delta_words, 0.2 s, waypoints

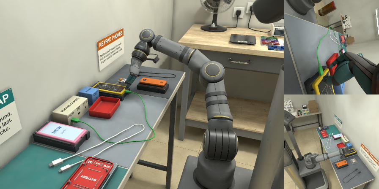R -60 465 976, -45 89 5, -11 0 -99, 17, tips 13 18 105, 13 60 106, 6 36 62. Base. Camera 1377, 0 46 89, 100 0 0

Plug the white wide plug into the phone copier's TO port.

R left 4 up 6 near 5 tipnear 1 cw 4 tipright 2 open 14t500490500i500510500m500500499
